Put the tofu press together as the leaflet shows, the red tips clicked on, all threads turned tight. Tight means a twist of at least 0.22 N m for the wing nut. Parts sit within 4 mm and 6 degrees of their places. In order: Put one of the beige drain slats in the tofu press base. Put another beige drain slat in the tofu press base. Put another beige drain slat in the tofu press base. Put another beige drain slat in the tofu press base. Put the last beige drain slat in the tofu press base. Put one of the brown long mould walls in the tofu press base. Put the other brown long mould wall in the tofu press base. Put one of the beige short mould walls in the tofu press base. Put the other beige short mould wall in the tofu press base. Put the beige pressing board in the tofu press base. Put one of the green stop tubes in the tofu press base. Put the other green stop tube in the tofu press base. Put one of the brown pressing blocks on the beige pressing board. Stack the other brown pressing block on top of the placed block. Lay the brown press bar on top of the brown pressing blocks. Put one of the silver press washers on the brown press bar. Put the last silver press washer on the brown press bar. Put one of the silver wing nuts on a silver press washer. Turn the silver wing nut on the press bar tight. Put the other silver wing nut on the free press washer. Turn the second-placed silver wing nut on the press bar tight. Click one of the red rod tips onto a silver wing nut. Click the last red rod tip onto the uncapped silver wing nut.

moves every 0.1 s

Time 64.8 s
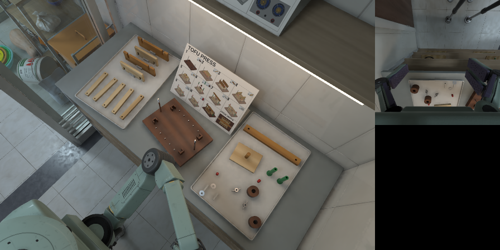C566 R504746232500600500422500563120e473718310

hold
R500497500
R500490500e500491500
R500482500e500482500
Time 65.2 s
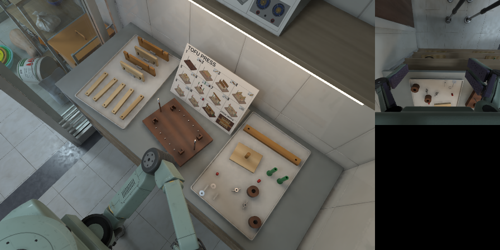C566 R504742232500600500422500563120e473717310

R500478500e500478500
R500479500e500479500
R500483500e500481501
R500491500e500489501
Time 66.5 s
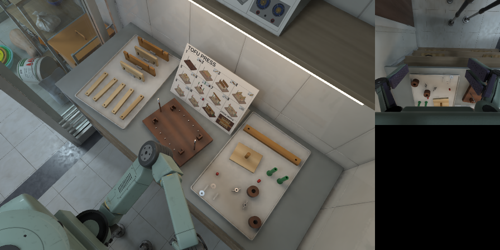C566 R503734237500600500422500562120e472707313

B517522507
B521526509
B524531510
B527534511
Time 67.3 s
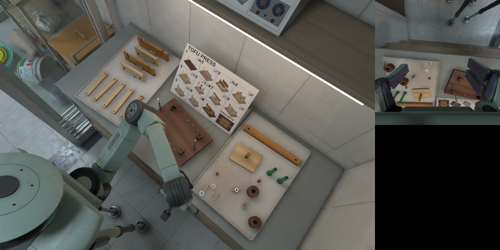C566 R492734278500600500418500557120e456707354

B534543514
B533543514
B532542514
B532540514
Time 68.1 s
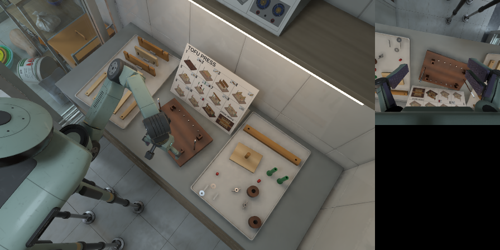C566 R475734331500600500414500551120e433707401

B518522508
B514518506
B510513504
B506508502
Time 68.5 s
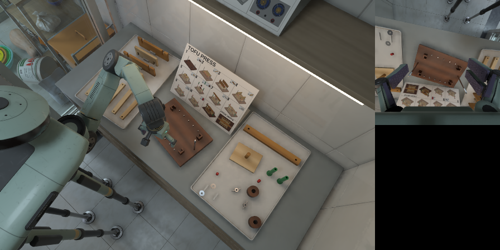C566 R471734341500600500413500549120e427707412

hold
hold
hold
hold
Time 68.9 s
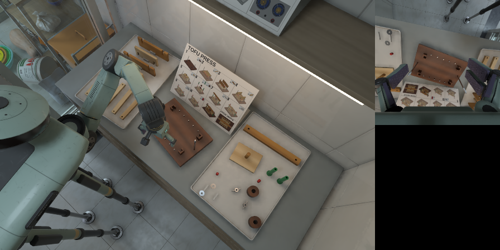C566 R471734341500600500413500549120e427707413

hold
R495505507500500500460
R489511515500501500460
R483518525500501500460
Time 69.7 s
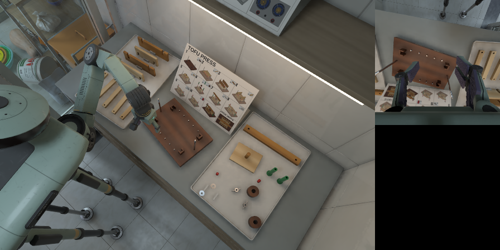C566 R455750363501600500415501552077e402716427

R470531543500502501460e430507511
R469532544500502501467e429512507
R470531543500502500500e432513500
R470531543501503500500e433512494
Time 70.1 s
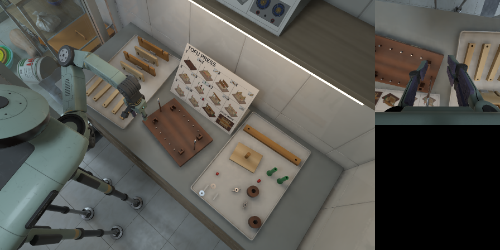C566 R442764382501600499417501555041e371721431

R470531543e437511488
R469532544501502501500e441522488
R470531543500502500500e449527485
R472530540500502500500e452514480
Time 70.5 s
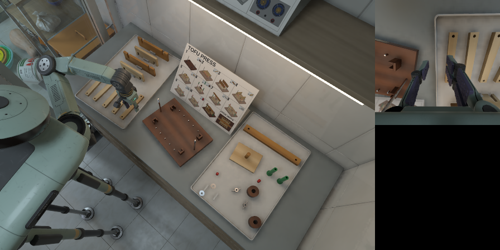C566 R430777399500600499418501558040e345731425

R477526533501502500500e464509482
R486522521e480511490
R494519511
R499510503
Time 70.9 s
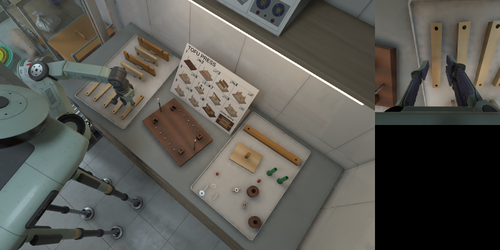C566 R423787408500600499420501559040e334735420

hold
R500500500
hold
hold
hold
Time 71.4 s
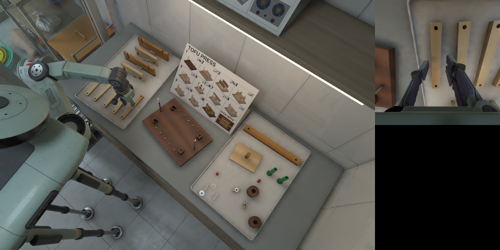C566 R423788409500600500419500559040e334736420

R502506500
R504512501
R504513501500501500500
R502511500
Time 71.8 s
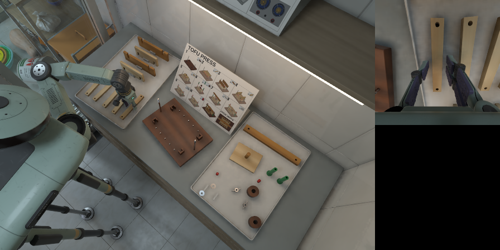C566 R424792409500600500420500560040e335737421

R500507499
hold
hold
R500500500500500500476
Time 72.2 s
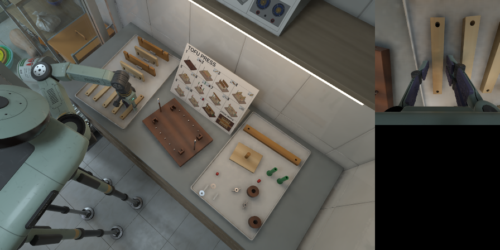C566 R424793409500600500420500560040e335738421

hold
hold
hold
hold
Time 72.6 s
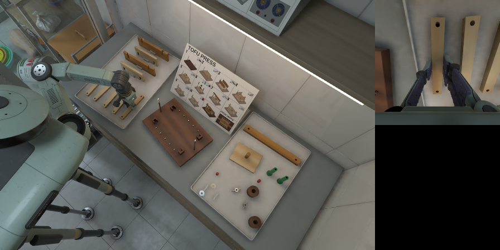C566 R424793409500600500420500560024e335738421

hold
hold
hold
R500490500500500500490
R501479499
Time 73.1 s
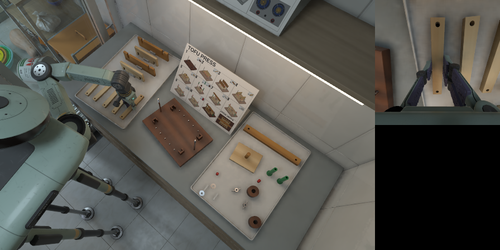C566 R424793409500600500420500560023e335738421

R505467491500501500500
R510462481
R519471468499503500500
R527484455499505501500
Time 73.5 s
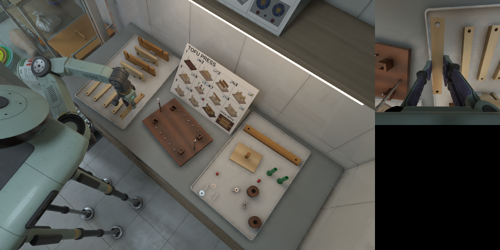C566 R427779403501600500421500561023e342729423

R531495450499505501500
R534499449499505500500
R538501451499505499500e568479509
R543502454499505499500e572479503
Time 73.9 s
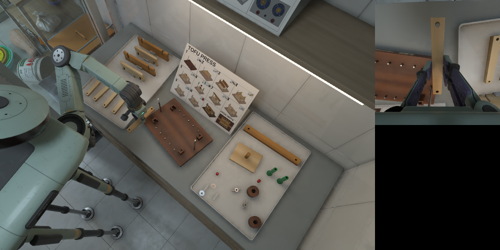C566 R443777380499600500426499567023e369719429

R548502459499505499500e577490500
R551502466499504499500e576508499
R556502473499504499500e572510493
R558502480499504500500
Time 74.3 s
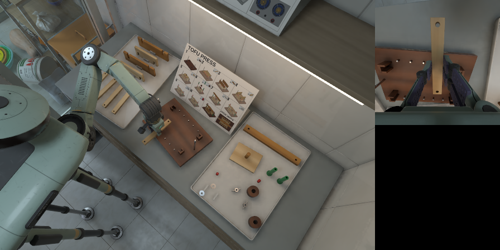C566 R465777365499600499431500572023e401718428

R562502486500504499500
R560502490500503499500
R557503493500503499500
R548505495
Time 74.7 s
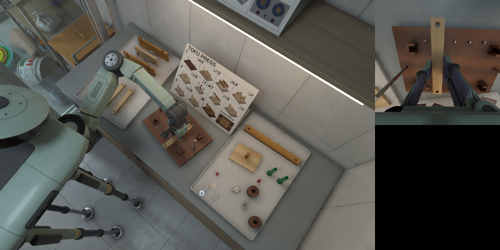C566 R488778360498600499434500575023e424719420

R530511497500501498500
R514515499
R504511501
hold
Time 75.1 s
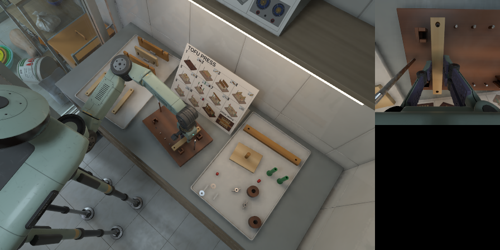C566 R499783359499600499435500576023e430722418

R500500500
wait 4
R500501500
R499503499
R499504499501501499500
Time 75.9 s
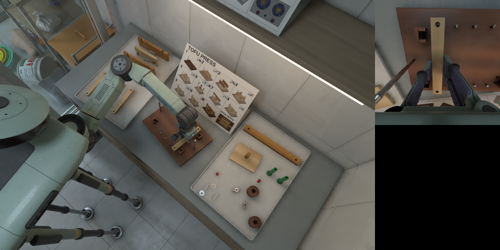C566 R499783359500600499435501576023e430722418

R500505500
R500505501500500500500
R500505500
R500504500
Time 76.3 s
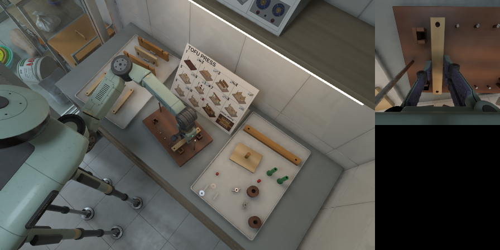C566 R499786359500600499436501577023e430723418

R500505500
R500505500
R500505500
R500503500
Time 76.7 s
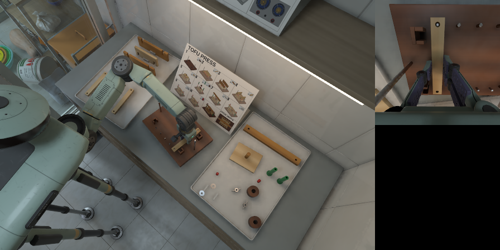C566 R499788359500600499436500577023e430724418

hold
hold
R500501500500500500510
R500501500500500500504
hold
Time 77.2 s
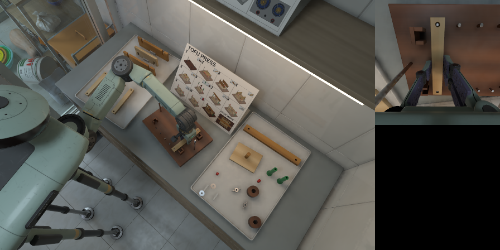C566 R499788359500600499436501577027e430724418

hold
R500495500
R500486501
R494478505500499500513
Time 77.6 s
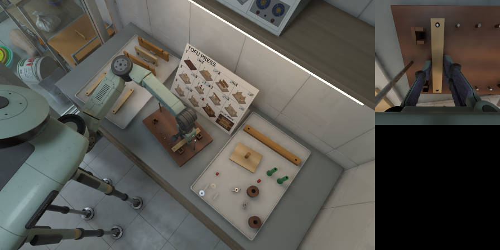C566 R499787359500600499436501577027e430723418

R483472512500498500500
R470476520500497500500
R459488528500496500500
R452497533500495501500
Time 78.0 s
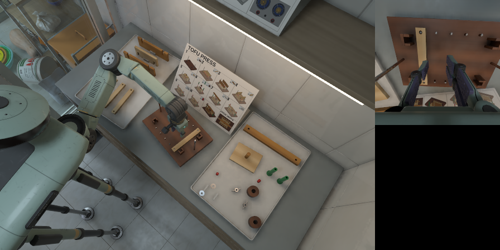C566 R487776367501600500432501574040e416718424

R451501533500495501500
R450502534500495501500
R449502535500495501500
R449501534500495501500
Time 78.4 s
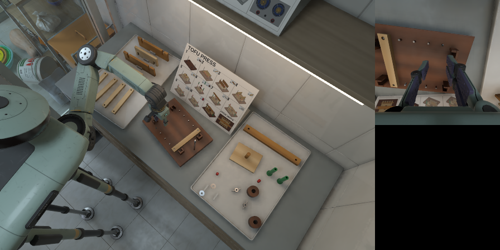C566 R465776382501600500427501568040e389721431

R449501534500495501500
R449501535500494501500
R451502534500494501500e435510490
R451502533500495502500
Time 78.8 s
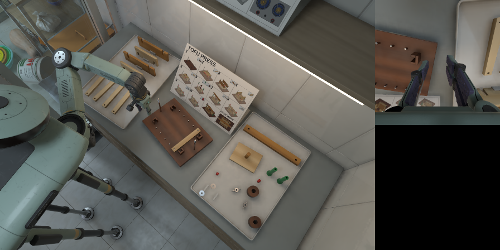C566 R444777396501600499422501562040e360726430

R449501534500495501500
R450501534500495501500
R451501534501495501500e442499466
R454507531501495501500e449496464
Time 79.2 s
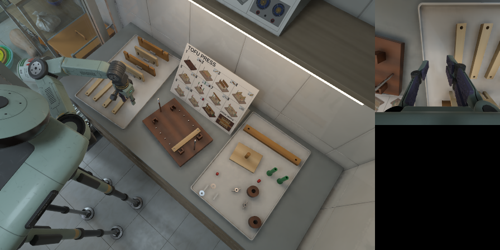C566 R425777409501600499418501557040e332730418

R463516524500496501500e464507473
R477522516500498501500
R490522508
R498515502
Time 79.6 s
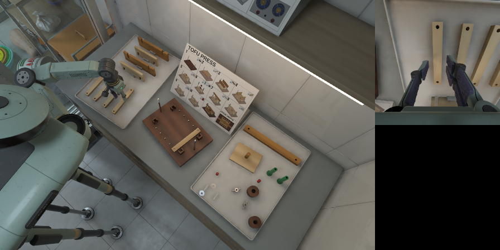C566 R411785418500600499415501553040e321735410

R500507500
hold
hold
hold
hold
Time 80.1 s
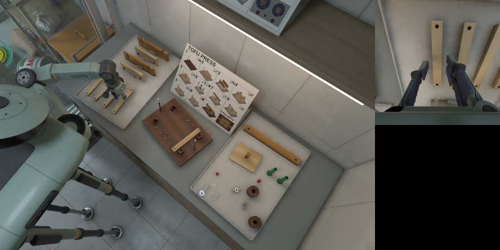C566 R411787418500600500415500553040e321736410

R500506500
R501513499
R501515499
R500513500
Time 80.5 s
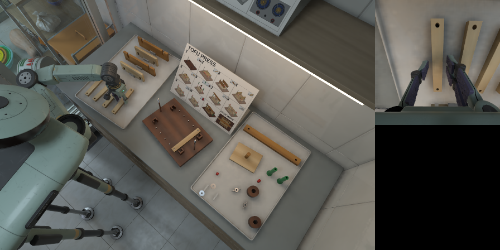C566 R411791418500600500415500553040e321738410

R500507500
hold
hold
R500500499500499500475
hold
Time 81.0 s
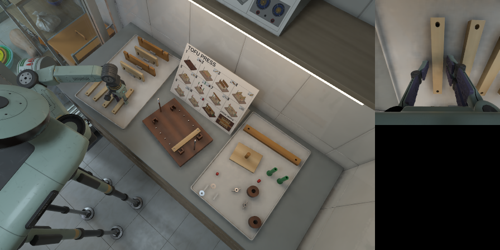C566 R411793418500600500415500552040e321739410

R500500500500500500500
hold
hold
hold
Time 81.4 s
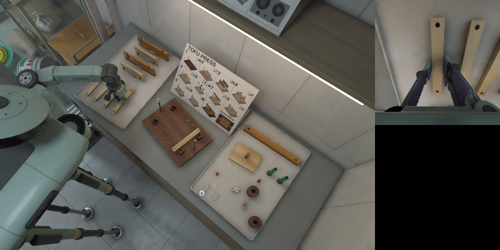C566 R411793418500600500415500552024e321739410

hold
hold
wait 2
R500490500
R502479497
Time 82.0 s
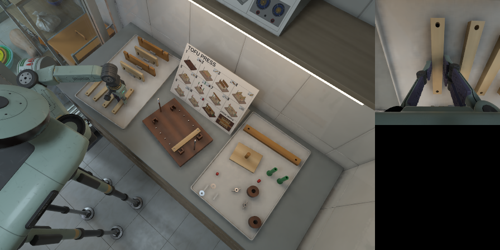C566 R411792418500600500415500552023e321738410

R510472485500502500500
R519471471500504500500
R528480458500505500500
R534490451499506500500
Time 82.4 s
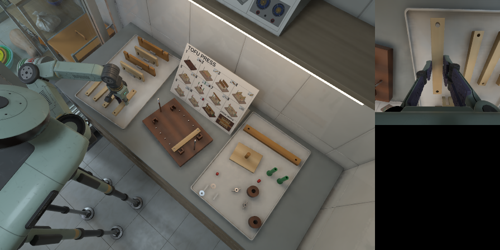C566 R418781407500600501417500556023e329730415

R539494449499507500500
R541495451499507500500
R545495453499507500500e571474521
R549494456499507500500e576474515
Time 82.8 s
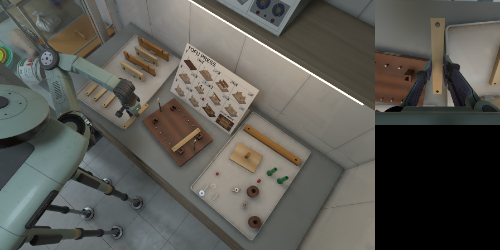C566 R436778385499600501424499565023e357718427

R551494463499506499500e579494513
R556494467499506499500e581503509
R559495475499505499500e574500499
R562494482499505499500
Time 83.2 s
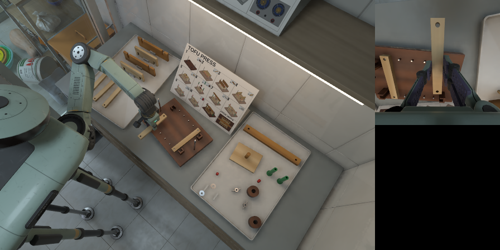C566 R460776371498600500430499571023e391716429

R564494487500505499500
R564496490500505499500
R556506493500504499500
R544516495500503498500
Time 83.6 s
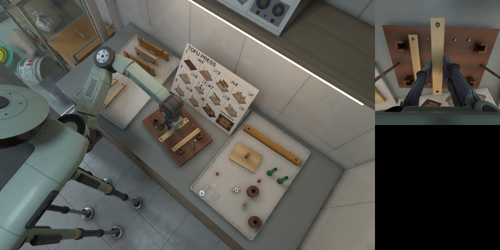C566 R486775367498600499435499576023e416716423

R526521498
R510520500
R502513501
R500505501
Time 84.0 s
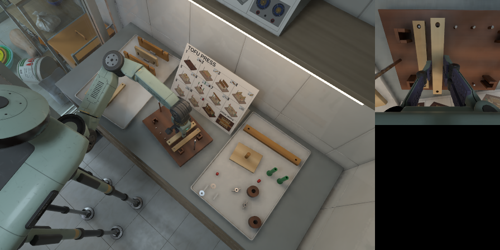C566 R493782366500600499436500577023e422720422

hold
R500500500
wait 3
R500501500
R500503500
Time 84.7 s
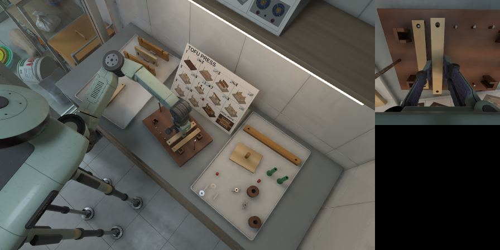C566 R493783366500600500436500577023e422720422

R500504499
R500505499
R500505500
R500505500
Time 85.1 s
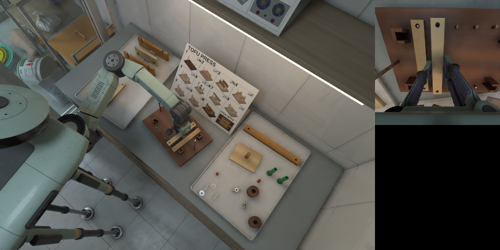C566 R493785366500600500436500577023e422721422

R500504500
R500504500
R500505500
R500505500
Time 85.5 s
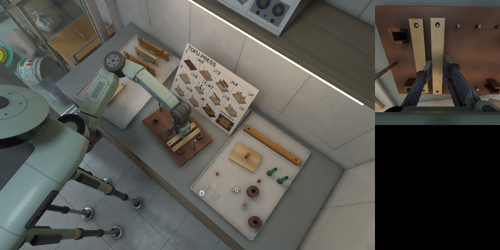C566 R493787366500600499436500577023e422722422

R500504500
hold
hold
R500500500
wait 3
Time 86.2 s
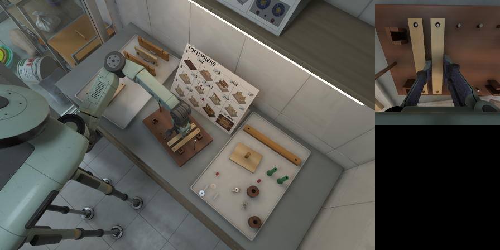C566 R493788366500600500436500577023e422722422

R500500500500500500510
R500500500500500500504
R500497500
R499488500
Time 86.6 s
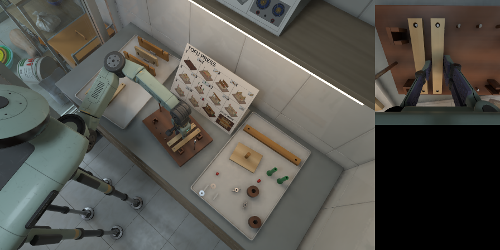C566 R493787366500600500436500577027e422722422

R494479504500499500513
R483472512
R470475520500498500500
R457487528500496500500
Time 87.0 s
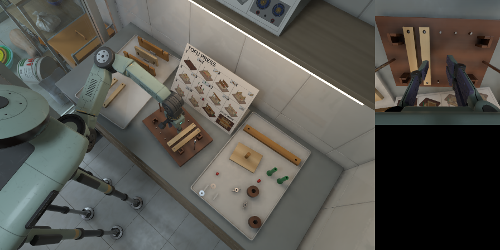C566 R483776372501600500434500575040e413717425

R450497533500495501500
R448501534500496501500
R447502534500496501500
R446502535500495501500
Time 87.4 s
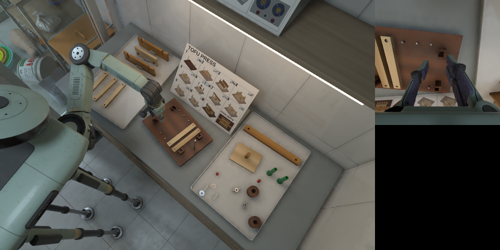C566 R460776387501600500429500570040e385719431

R447501534500495501500
R446502535500495501500
R446502535500496501500
R447502535500496501500
